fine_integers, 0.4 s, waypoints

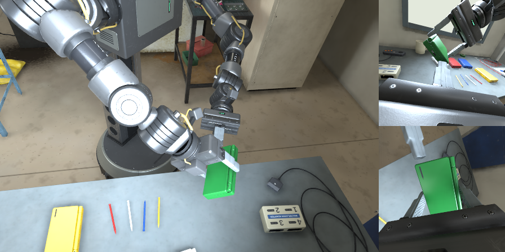R 661 -403 173, 52 43 -73, 68 30 67, 75. L 612 -326 150, 42 -91 0, -91 -42 0, 0. Camera 770 -770 726, -33 59 -74, 82 57 8
66147,-40342,17345,14034,23292,10047,7464,61208,-32577,14998,15264,-9709,15240,0

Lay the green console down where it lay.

64493,-41498,15345,19541,21080,9434,6464,57147,-23234,14998,15262,-9817,15276,4000
